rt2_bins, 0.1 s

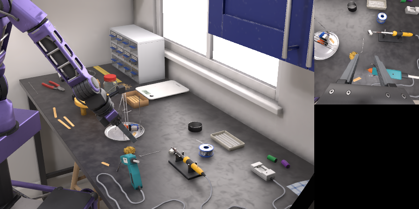R 477 97 106, 40 39 -83, 69 -73 -1, 47. Camera 963 -1132 792, -27 88 -40, 96 29 -2

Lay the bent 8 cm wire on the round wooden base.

0 133 134 122 128 128 128 114
